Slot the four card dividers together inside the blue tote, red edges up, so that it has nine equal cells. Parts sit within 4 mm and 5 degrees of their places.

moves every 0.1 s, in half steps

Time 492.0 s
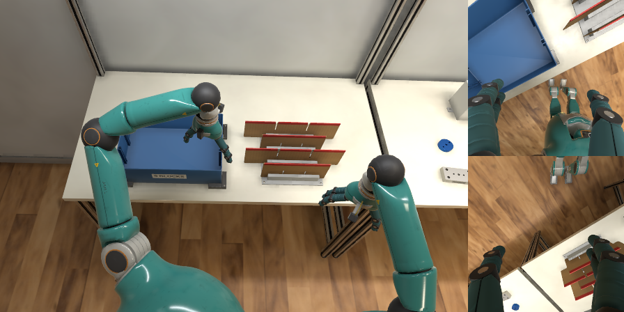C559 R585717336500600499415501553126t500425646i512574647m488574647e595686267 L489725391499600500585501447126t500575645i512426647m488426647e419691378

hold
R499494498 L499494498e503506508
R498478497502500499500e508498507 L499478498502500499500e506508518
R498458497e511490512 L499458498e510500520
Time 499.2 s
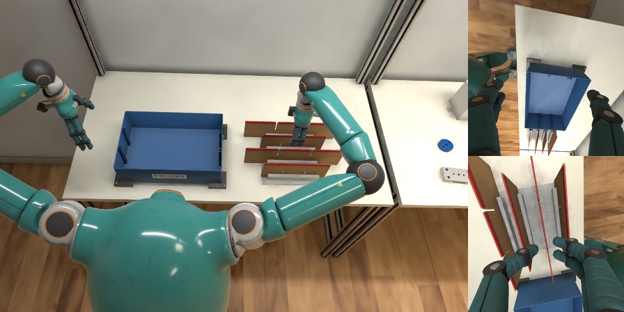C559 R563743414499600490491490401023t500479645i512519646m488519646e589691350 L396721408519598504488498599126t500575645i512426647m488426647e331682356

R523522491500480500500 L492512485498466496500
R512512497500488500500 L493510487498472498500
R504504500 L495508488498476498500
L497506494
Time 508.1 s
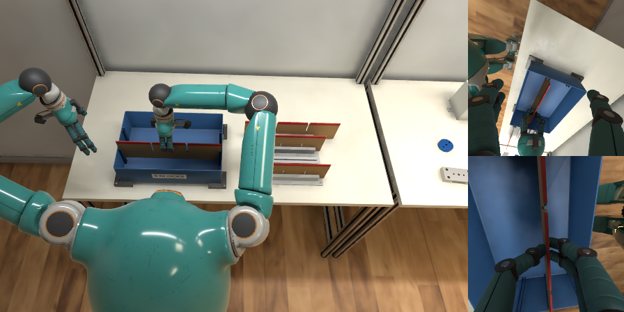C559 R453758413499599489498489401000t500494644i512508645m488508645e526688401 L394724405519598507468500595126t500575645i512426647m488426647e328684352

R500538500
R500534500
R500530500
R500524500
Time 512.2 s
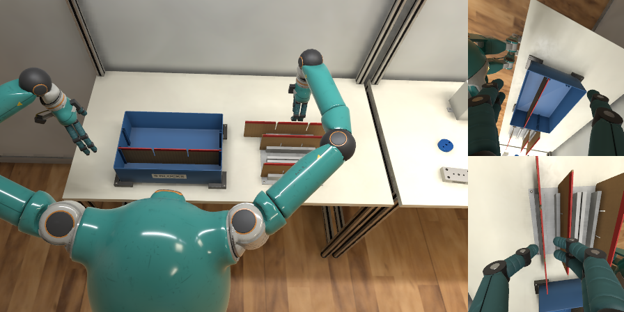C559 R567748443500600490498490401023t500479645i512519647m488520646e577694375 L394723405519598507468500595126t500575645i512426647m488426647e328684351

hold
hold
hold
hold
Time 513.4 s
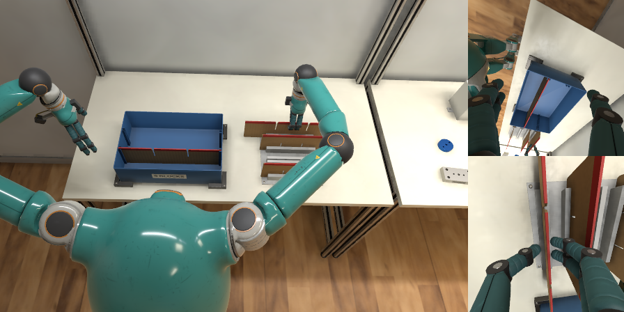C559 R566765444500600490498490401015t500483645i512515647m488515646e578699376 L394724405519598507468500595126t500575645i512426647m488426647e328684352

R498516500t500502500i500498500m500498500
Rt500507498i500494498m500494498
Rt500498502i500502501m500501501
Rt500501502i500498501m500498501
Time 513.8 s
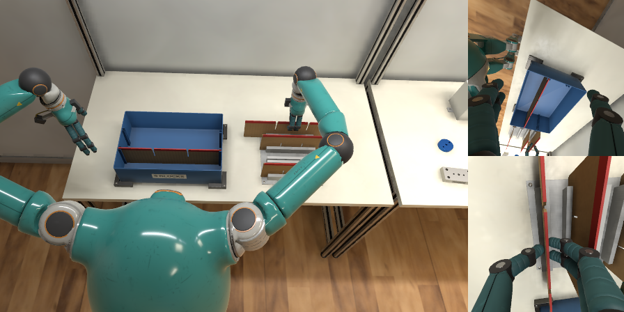C559 R566767444500600490498490400007t500487644i512511646m488512646e578700376 L394723405519598507468500595126t500575645i512426647m488426647e328684351

Rt500501501i500498501m500498501
Rt500504500i500496500m500496500
Rt500505500i500495500m500495500
Rt500504500i500495500m500495500
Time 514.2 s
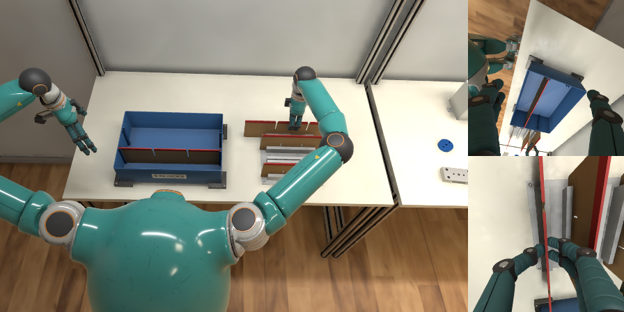C559 R566766444500600490498490400001t500491645i512508647m488509647e578700376 L394723405519598507468500595126t500575645i512426647m488426647e328684352

Rt500504500i500500499m500500501
Rt500508496i500493497m500494497
Rt500517491i500486493m500487493
Rt500523485i500480489m500480489
R500498500t500522486i500481490m500481490
R500492500i500480490
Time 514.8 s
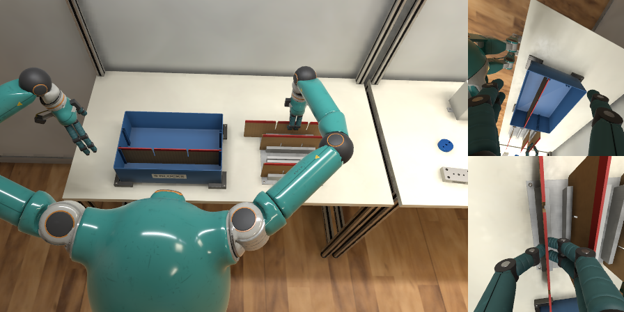C559 R566766444500600490498490400000t500493644i512507646m488507646e578700376 L394724405519598507468500595126t500575645i512426647m488426647e328684352

R500476500t500522487
R500458500
R500434500
R500418500
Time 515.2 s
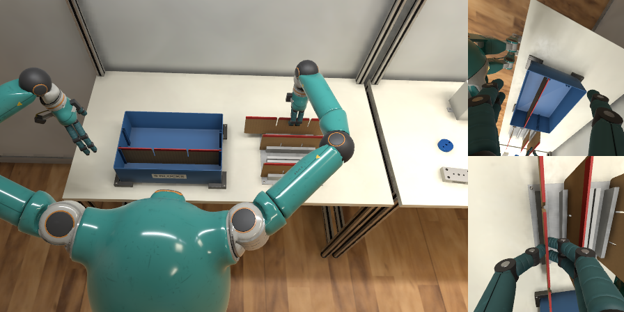C559 R566757444500600490498490400000t500493644i512507646m488507646e577697375 L394723405519598507468500595126t500575645i512426647m488426647e328684352

R500406500
R500404498
R500420498
R500444500
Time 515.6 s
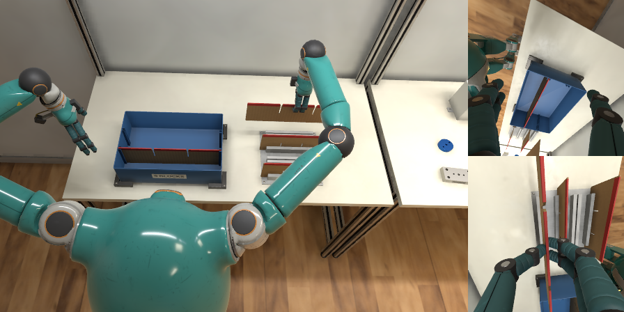C559 R566738444500600491498491400000t500493644i512507646m488507646e575690376 L394723405519598507468500595126t500575645i512426647m488426647e328684352

R500472500
R500490500
hold
hold
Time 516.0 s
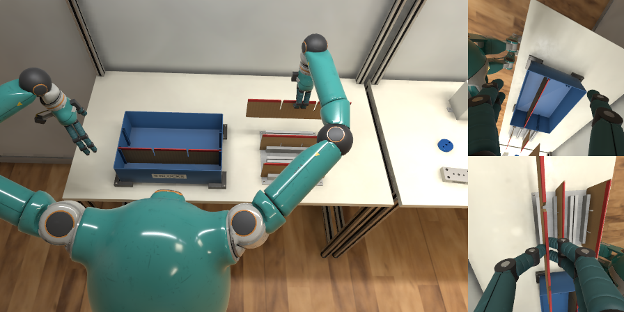C559 R566734444500600490498490400000t500493644i512507646m488507646e574689376 L394724405519598507468500595126t500575645i512426647m488426647e328684352

R480502498
R453500497
R427498494
R406498490498500502500e487484505
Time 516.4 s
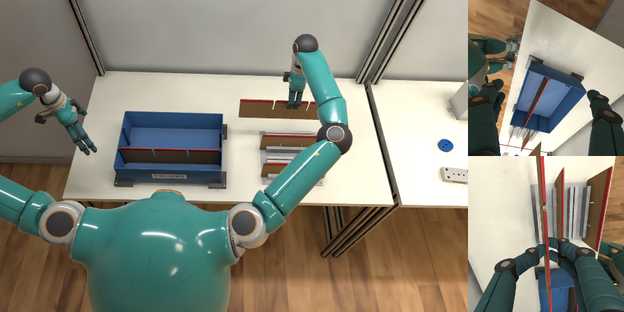C559 R557734443500600491498491400000t500493644i512507646m488507646e573689377 L394723405519598507468500595126t500575645i512426647m488426647e328684352

R398500489e481488514
R396498489e478494520
R396498489e472490523
R396498491498500502500
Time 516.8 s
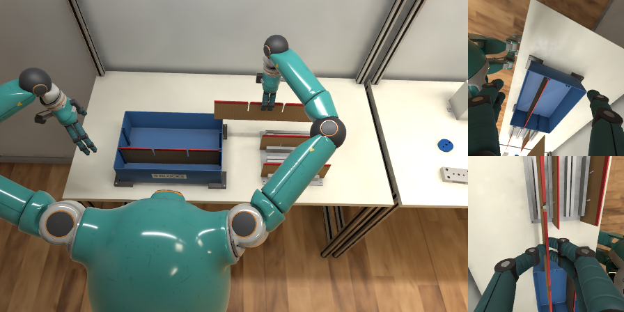C559 R534734441500599490498490401000t500493644i512507646m488507646e568686380 L394723405519598507468500595126t500575645i512426647m488426647e328684352

R396500491
R396498491
R396498489
R396498489500500502500
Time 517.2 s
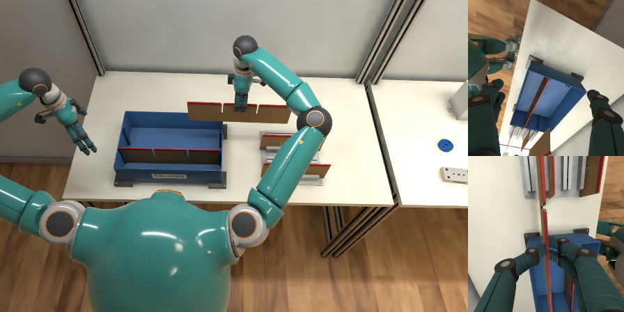C559 R511733438499599489498489401000t500493644i512507646m488507646e559684387 L394723405519598507468500595126t500575645i512426647m488426647e328684352

R396500489
R398500489498500502500e440486527
R396498489
R396498491500500502500
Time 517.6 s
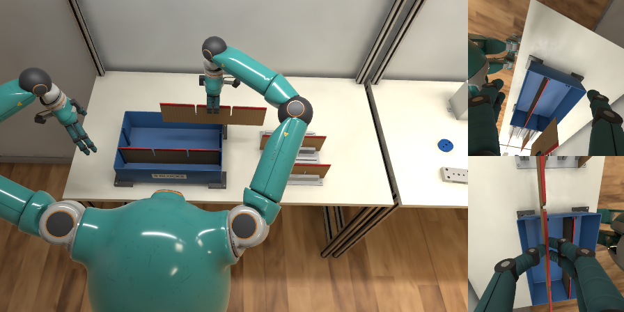C559 R489733436498599489498489401000t500493644i512507646m488507646e545682393 L394723405519598507468500595126t500575645i512426647m488426647e328684352

R396498491
R396498491498500502500
R398502489
R404504490500500502500t500521488m500480490
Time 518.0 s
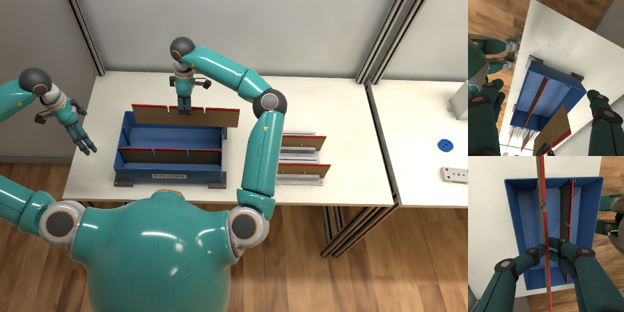C559 R466733434497599488498488401000t500493644i512507646m488507646e528682398 L394724405519598507468500595126t500575645i512426647m488426647e328684352

R425508492
R451512495500500502500
R478510498
R494506501
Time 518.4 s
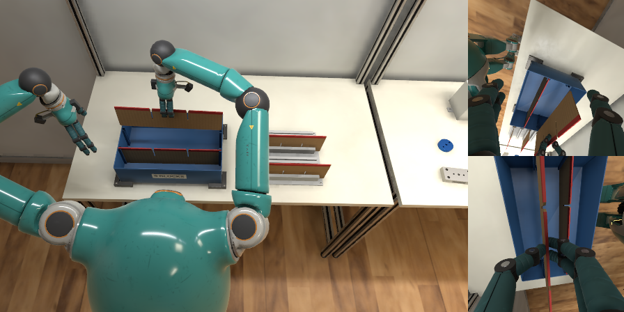C559 R454735433497599488499488401000t500493644i512507646m488507646e519683400 L394724405519598507468500595126t500575645i512426647m488426647e328684352

R500504500
hold
hold
hold
hold
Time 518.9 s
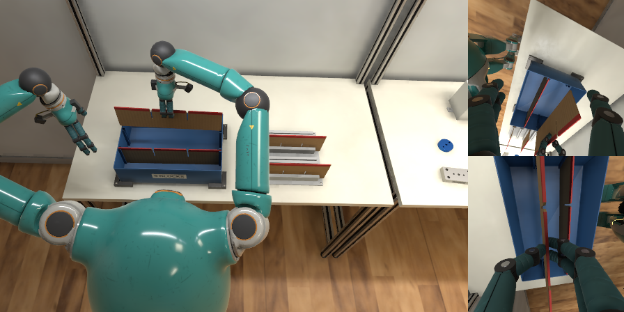C559 R454736433496599488499488401000t500493644i512507646m488507646e519683400 L394723405519598507468500595126t500575645i512426647m488426647e328684352

R500508500
R500516502
R500520502
R500518500
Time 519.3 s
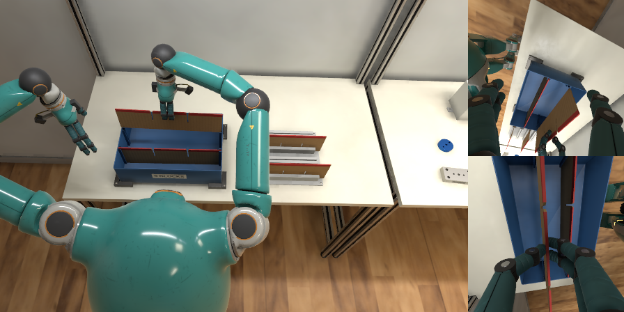C559 R454739433496599488499488401000t500493644i512507646m488507646e520684400 L394724405519598507468500595126t500575645i512426647m488426647e328684352

R502514500500500498500
R504512502
R500512502502500496500
R498512500502500496500
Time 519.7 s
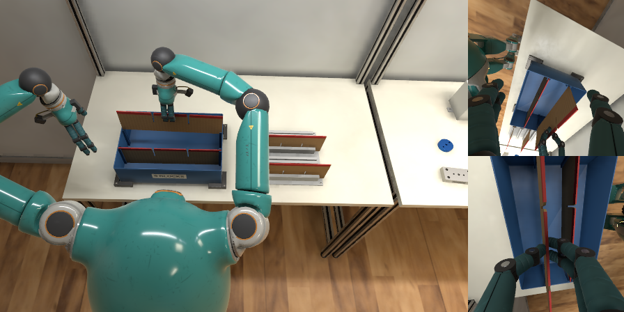C559 R454742433499599489498489401000t500493644i512507646m488507646e519686401 L394723405519598507468500595126t500575645i512426647m488426647e328684352

R496514500500500496500
R496518500
R498524500
R500530500
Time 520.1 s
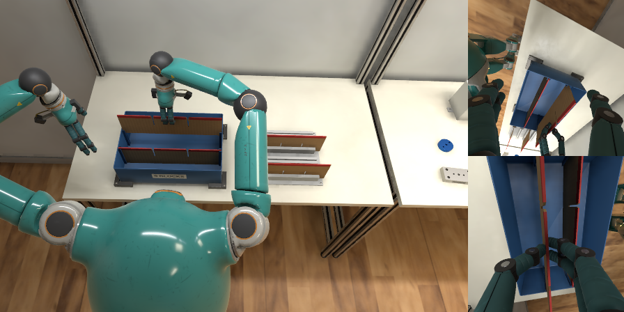C559 R454746433500599488498488401000t500493644i512507646m488507646e518687401 L394723405519598507468500595126t500575645i512426647m488426647e328684352

R500536500
R498538500
R500538500
R500538500
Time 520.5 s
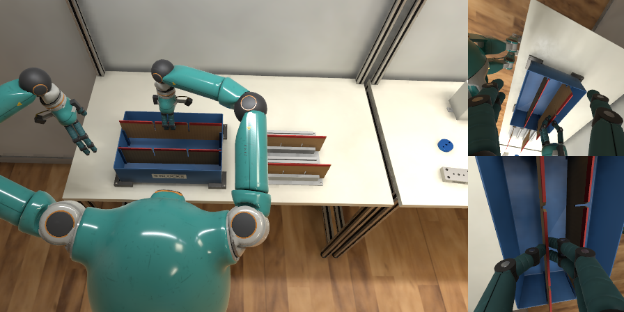C559 R453755433500599488498488401000t500493644i512507646m488507646e519691403 L394724405519598507468500595126t500575645i512426647m488426647e328684352

R500538500
R500538500
R500534500
R500532502
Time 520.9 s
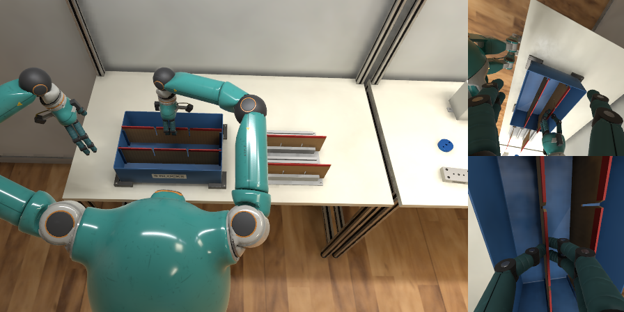C559 R453763433500599488498488401000t500493644i512507646m488507646e519695404 L394723405519598507468500595126t500575645i512426647m488426647e328684352

R500524502
R500518502
hold
R500504500
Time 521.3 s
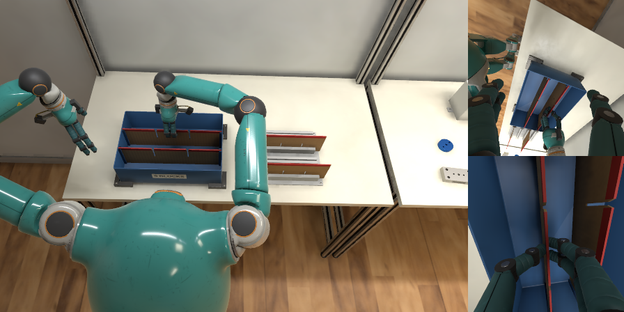C559 R453766433500599488498488401000t500493644i512507646m488507646e519697404 L394723405519598507468500595126t500575645i512426647m488426647e328684352

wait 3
Rt500511495i500489495m500489495
R500500502t500501500i500499500m500499500
Rt500498500i500501500m500501500
R500498500t500497500i500502500m500502500
R500480500t500496499i500503499m500503499
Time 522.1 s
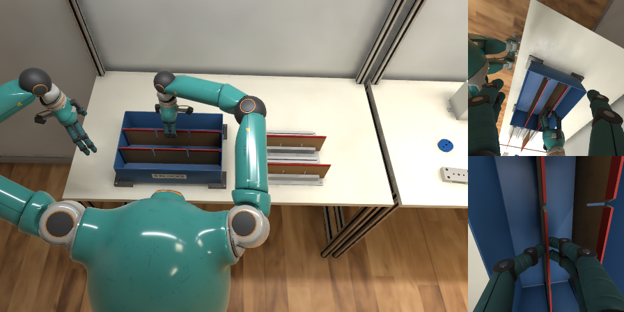C559 R454765433500599488498488401002t500490645i512510647m488510647e519697404 L394724405519598507468500595126t500575645i512426647m488426647e328684352

R500454500t500492500i500508499m500508499
R500428500t500490501i500510500m500510500e495458488
R506416497t500491501
R535426488
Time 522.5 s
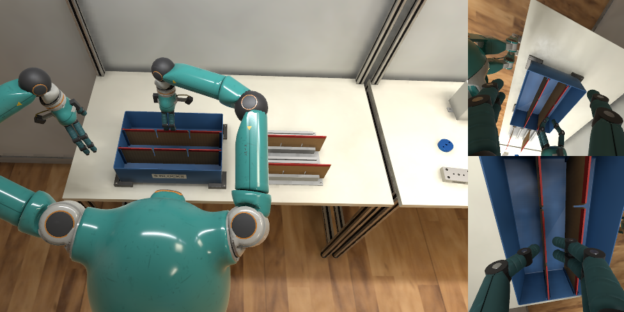C559 R455749432500599488498488401021t500481645i512519647m488519646e519689402 L394723405520598507468500595126t500575645i512426647m488426647e328684351

R568450479
R590476474
R597494469500500498500
R599504469
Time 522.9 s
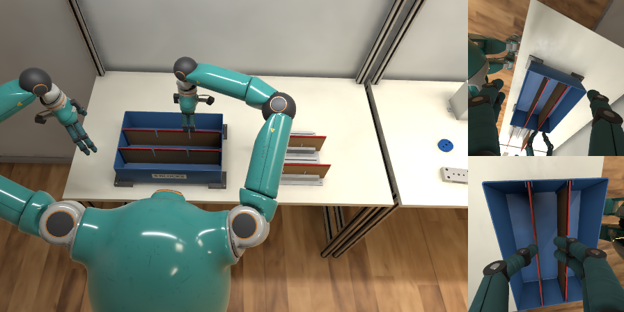C559 R474745426500599489498489401024t500479645i512520647m488520647e537685397 L394724405520598507468500595126t500575645i512426647m488426647e328684352

R599504469500500500500
R601504469
R601502469
R599504469e579498445
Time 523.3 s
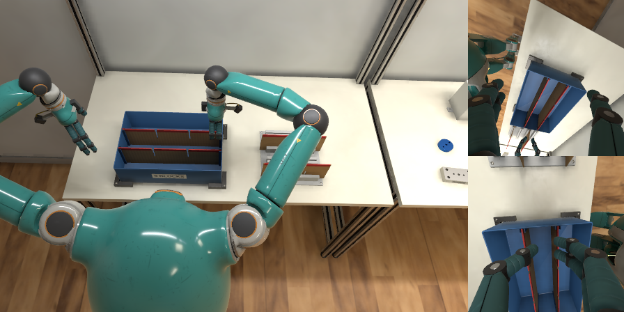C559 R497746420500599489498489401024t500479645i512520647m488520647e558685388 L394723405520598507468500595126t500575645i512426647m488426647e328684351

R599504469500500498500
R599502469
R599502471
R599504471
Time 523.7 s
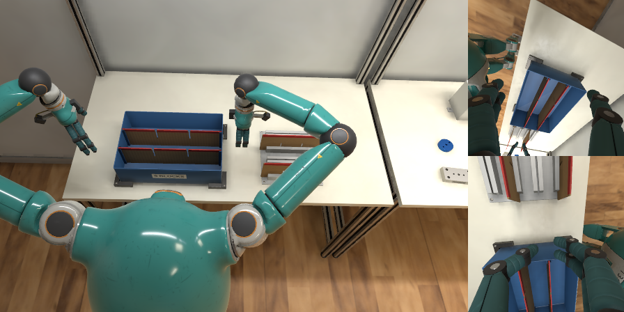C559 R519746413500599489498489401024t500479645i512520647m488520647e574686373 L394723405520598507468500595126t500575645i512426647m488426647e328684352

R599504469
R599504469
R599504469500500500500
R599502469
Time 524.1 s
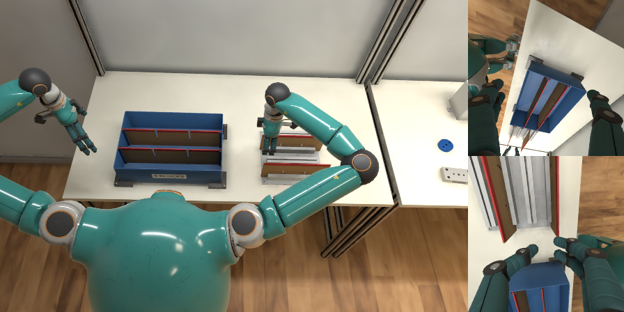C559 R540747406499599490498490401024t500479645i512520647m488520647e586689356 L394723405520598507468500595126t500575645i512426647m488426647e328684352

R599502469
R599502471502500498500
R594504472
R574502478
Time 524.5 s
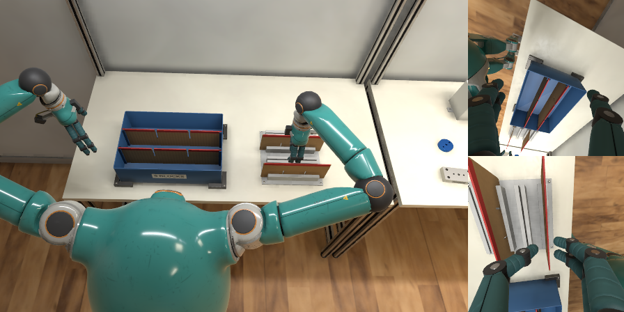C559 R561748400500600490498490400024t500479645i512520647m488520647e592692339 L394723405520598507468500595126t500575645i512426647m488426647e328684352

R549502485
R523500493
hold
R500500500
hold
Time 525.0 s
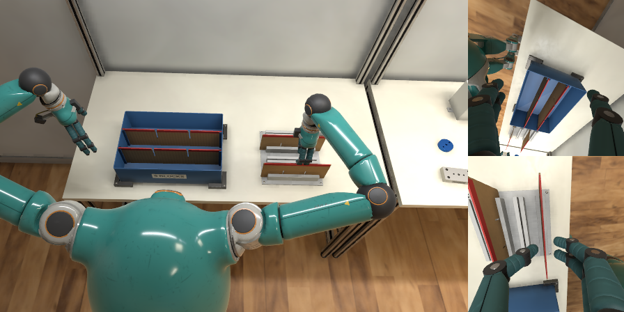C559 R566748398500600490498490400024t500479645i512520647m488520647e593692334 L394724405519598507468500595126t500575645i512426647m488426647e328684352

hold
R500516502
R498534502
R498546502
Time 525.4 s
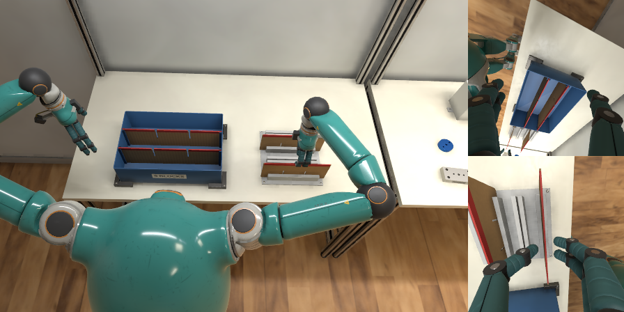C559 R566752399500600490498490401024t500479645i512520647m488520647e593693335 L394724405519598507468500595126t500575645i512426647m488426647e328684352

R498552500t500504500i500496500m500496500
R500552500t500505500i500495500m500495500
R500546500i500495500m500495500
R500538500t500503499i500498499m500498499
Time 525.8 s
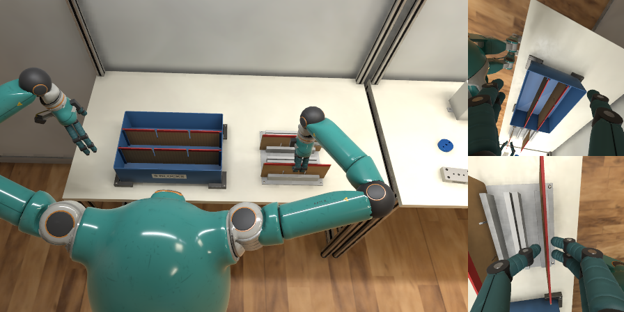C559 R566763399500599490498490401015t500484645i512515647m488515647e593694336 L394723405519598507468500595126t500575645i512426647m488426647e328684352

R500530500t500509497i500493498m500493498
R500518500t500503499i500497499m500498499
Rt500506498i500494499m500495499
Rt500496502i500502501m500502501
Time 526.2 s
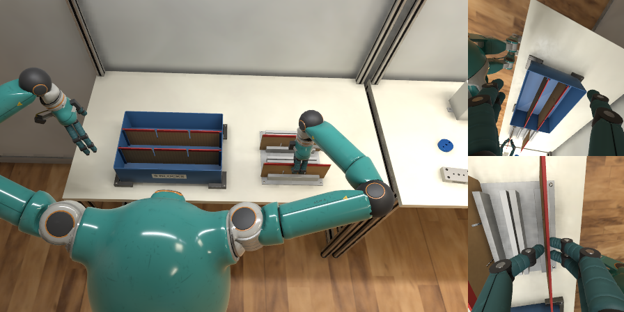C559 R566766399500600490498490401005t500489643i512511645m488511645e594694336 L394723405519598507468500595126t500575645i512426647m488426647e328684352

Rt500500502i500499501m500499501
Rt500501502i500498501m500498501
hold
Rt500505500i500496500m500496500
